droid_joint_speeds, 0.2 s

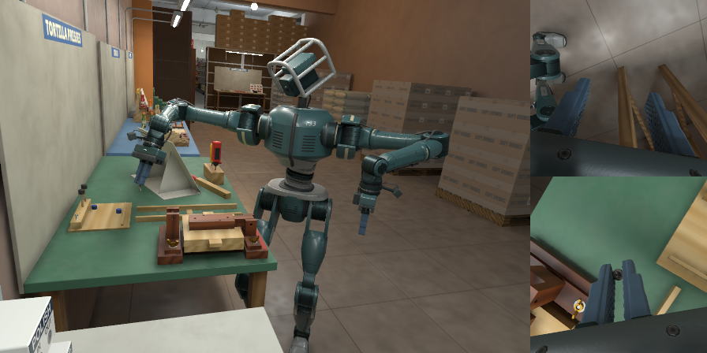R joints 116 73 -118 99 -100 64 40, 524 -439 1001, 45 -9 -89, -21 -98 0, 10. L joints 109 69 -117 116 -88 78 133, 396 315 936, 1 -1 -100, 100 -4 1, 56. Torso joints 393. Base. Camera 1474 273 1387, -92 -26 -29, -29 95 8

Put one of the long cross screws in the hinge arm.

[-0.10, -0.14, 0.11, 0.45, 0.01, -0.13, -0.03, 0.94, -0.01, 0.00, 0.00, 0.00, -0.01, -0.01, 0.00, 0.49, 0.004, 0.000, 0.000, 0.00]
